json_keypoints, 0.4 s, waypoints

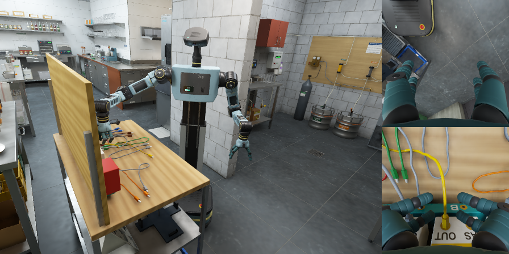R 470 -481 968, 1 -1 -100, 75 66 0, 37, tips 19 -27 111, 19 26 111, -19 26 111, -19 -27 111. L 272 339 834, 0 0 -100, 0 100 0, 112, tips 19 66 131, 19 -66 131, -19 -66 131, -19 66 131. Base. Camera 1498 46 1540, -92 -4 -39, -6 100 5
{"right": {"points": [468.7, -479.9, 1088.0, 448.7, -500.0, 967.9, 491.3, -462.3, 968.0], "thumb": [18.5, -26.7, 111.0], "index": [18.6, 26.4, 110.7], "middle": [-18.6, 26.4, 110.7], "ring": [-18.6, -26.6, 110.9]}, "left": {"points": [272.3, 338.4, 954.5, 272.0, 404.7, 834.7, 271.9, 273.0, 834.2], "thumb": [18.6, 66.0, 131.1], "index": [18.6, -66.1, 131.1], "middle": [-18.6, -66.1, 131.1], "ring": [-18.6, 66.0, 131.1]}, "base": [0.0, 0.0, 0.000]}

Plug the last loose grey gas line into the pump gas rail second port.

{"right": {"points": [413.1, -417.5, 1103.5, 386.6, -427.6, 983.5, 439.7, -407.6, 983.4], "thumb": [18.5, -26.4, 111.0], "index": [18.6, 27.5, 111.1], "middle": [-18.6, 26.7, 110.8], "ring": [-18.6, -27.0, 111.0]}, "left": {"points": [272.0, 338.0, 954.5, 272.7, 404.5, 834.8, 271.9, 272.8, 834.1], "thumb": [18.6, 66.1, 131.0], "ring": [-18.6, 66.1, 131.0]}, "base": [-0.3, 0.2, 0.000]}
